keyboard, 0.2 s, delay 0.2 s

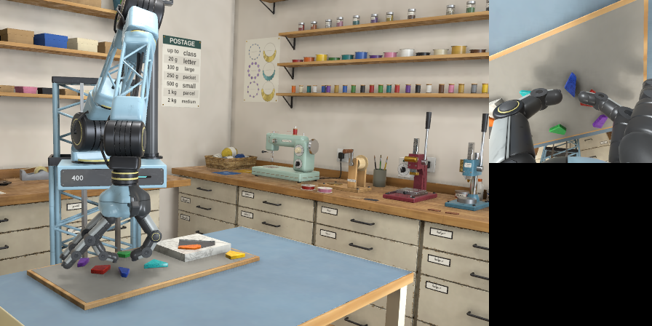R -263 350 1097, 0 100 -1, -92 0 -40, 26, tips 0 -26 158, 30 125 157, 0 23 160, -30 125 157. Camera 1254, 0 11 99, 100 -4 0

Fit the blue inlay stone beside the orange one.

> f3
